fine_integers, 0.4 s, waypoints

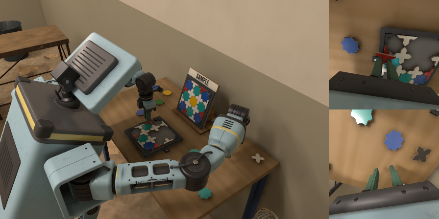R 658 -315 54, 0 1 -100, 84 55 1, 30. L 491 85 54, 0 0 -100, -14 -99 0, 15. Base. Camera -11 -806 878, 45 66 -60, 83 -56 0
65776,-31546,5372,-14923,-27582,-170,3002,49120,8529,5395,-31338,2128,52,1494,0,0,0

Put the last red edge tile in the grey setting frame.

69337,-37056,3760,-12449,-28866,-144,3003,47414,-3093,5005,-31417,154,108,1053,21,0,-1
